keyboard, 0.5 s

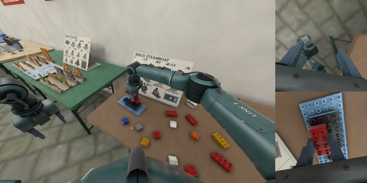R -19 425 437, 0 100 0, -60 0 -80, 31. L -366 376 203, 0 100 0, 52 0 85, 73. Base. Head 0 40. Camera 1257, 0 64 77, 100 0 0

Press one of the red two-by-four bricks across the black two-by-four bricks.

R> a1 f3 x10
